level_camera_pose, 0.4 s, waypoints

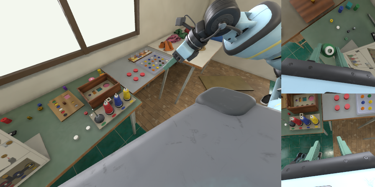R 131 242 381, -40 87 29, 58 -1 82, 52. L -765 341 -338, -50 86 4, 7 -1 100, 39. Base. Head -30 50. Camera 1363, 0 77 64, 100 0 0
R533561345460587529558499582052 L309585166450586504507499600039 B500500500 E500500

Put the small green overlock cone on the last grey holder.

R533560345460587529558499582052 L320576183450586508515499599000
